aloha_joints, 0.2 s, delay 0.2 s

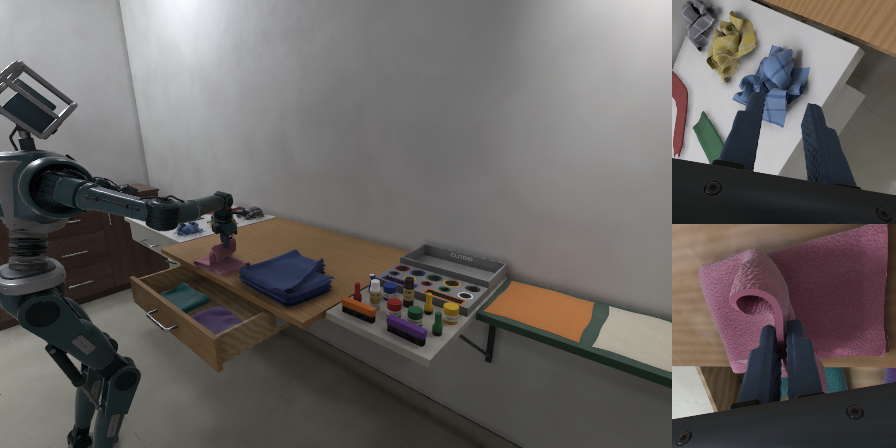R joints 66 54 -73 85 -91 70 27, 530 -270 922, 14 32 -94, 3 -95 -32, 7. L joints 108 84 -132 135 19 -40 -171, 452 282 1002, 79 -18 -58, -61 -29 -74, 29. Torso joints 442. Base. Camera -163 -1512 1403, 71 64 -29, 67 -74 -1
[1.890, 1.460, -2.296, 2.355, 0.335, -0.693, -2.987, 0.27, 1.151, 0.941, -1.275, 1.492, -1.588, 1.226, 0.470, 0.06, 0.442, 0.000, 0.000, 0.000]

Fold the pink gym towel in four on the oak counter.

[1.890, 1.460, -2.296, 2.356, 0.335, -0.693, -2.987, 0.27, 1.093, 0.947, -1.264, 1.410, -1.543, 1.176, 0.346, 0.06, 0.442, 0.000, 0.000, 0.000]
